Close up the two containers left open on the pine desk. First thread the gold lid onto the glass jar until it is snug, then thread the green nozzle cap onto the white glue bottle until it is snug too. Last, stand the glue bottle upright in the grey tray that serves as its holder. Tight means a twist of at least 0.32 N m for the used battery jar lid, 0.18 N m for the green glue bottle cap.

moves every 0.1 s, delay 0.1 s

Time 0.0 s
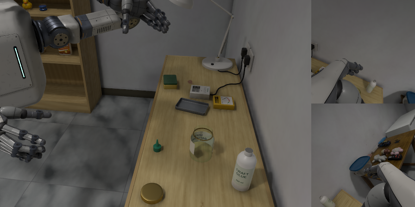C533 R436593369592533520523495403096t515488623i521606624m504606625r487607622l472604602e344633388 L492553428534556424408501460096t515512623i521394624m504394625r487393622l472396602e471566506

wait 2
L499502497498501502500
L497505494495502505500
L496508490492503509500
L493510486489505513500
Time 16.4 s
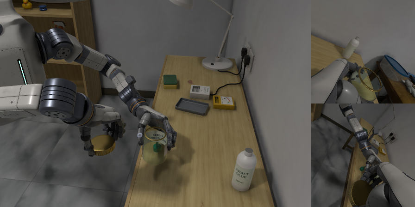C533 R463609377501600502540498592056t514508624i520578625m504580625r488574621l472575609e394573368 L495630400488529405401500512068t515490624i520406627m504408625r488409622l472397603e449619510

R485497501499481500500 L458506483500519500500i500506501
R486497501499482500500 L459505483500518500500
R486498501500482501500 L459504483501518500500
R486500501500482501500 L459505484501518500500
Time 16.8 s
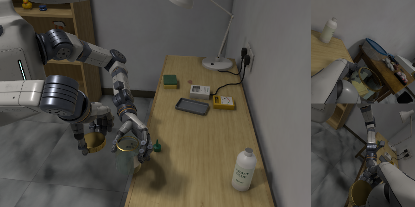C533 R456608377501600501509498600056t514508624i520578625m504580625r488574621l472575609e398570374 L472633392459529413409500542068t515490624i520406627m504408625r488409622l472397603e458613509

R485500501499481500500 L459505483500518500500
R485500500499481500500 L459505482500518500500
R486501500500482500500 L459505483500518499500
R486501501500482500500e497494497 L460505483500517500500
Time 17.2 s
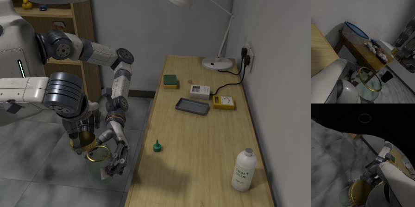C533 R450608377501600501480499598056t514508624i520578625m504580625r488574621l472575609e399570375 L453635385437529428424500566068t515490624i520406627m504408625r488409622l472397603e467610500

R485502501499481500500e495488495 L464505484500516500500
R485502501499482501500e495488497 L469504487500514499500
R485503501500482501500e495489497 L477503490501510499500
R485503500500481500500e494489496 L484501493501506500500
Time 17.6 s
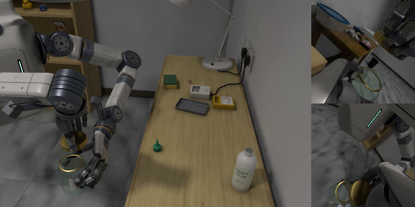C533 R445608378500600500457500590056t514508624i520578625m504580625r488574621l472575609e397566373 L439638379424529442439500580068t515490624i520406627m504408625r488409622l472397603e472609491

R486503500500482500500e493492496 L494500496500503500500
R486504501500482500500e494494495 L499500499
R487507501500483500500e494498493
R490510501500487500500t503535494i500481496m501489498r500497500e496503493
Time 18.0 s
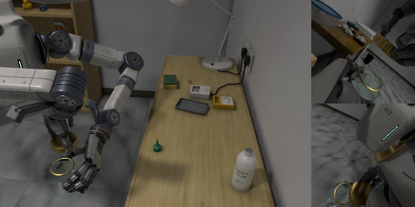C533 R438610378500600500431500572056t514508624i520578625m504580625r488574621l472575609e393562370 L434638378420529447445500583068t515490624i520406627m504408625r487409622l472397603e474608487

R494514500500492500500e497509493
R497514500500496500500e498511494
hold
R500502500
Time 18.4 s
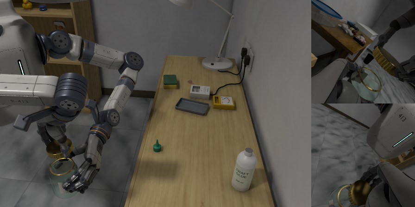C533 R435616378500600500423500564056t515508624i521578625m505580625r488574622l472575609e393565368 L434638378421529447444500583068t515490624i520406627m504408625r487409622l472397603e474608487

hold
hold
R499504499500503501500
R499508498500506502500
R500512497501509503500e499515496
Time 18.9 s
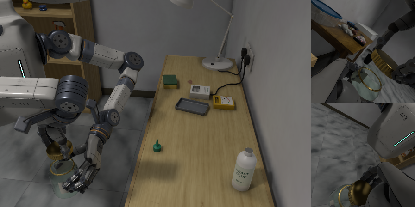C533 R435617378500600500424500565056t515508624i521578625m505580625r488574622l472575609e393566368 L434638378421529447444500583068t515490624i520406627m504408625r487409622l472397603e474608487

R500514497501510503500e499518495
R499513497500508502500e499514495
R499510498500506501500e498512495
R500508499
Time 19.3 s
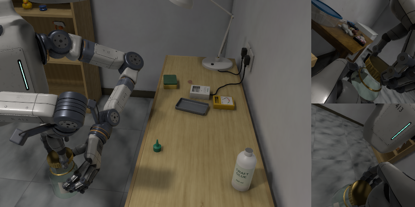C533 R435623376496600501434496575056t515508624i521578625m505580625r488574622l472575609e392573365 L434638378421529447444500583068t515490624i520406627m504408625r487409622l472397603e474608487

R500507499
R500506500
R500505501
hold
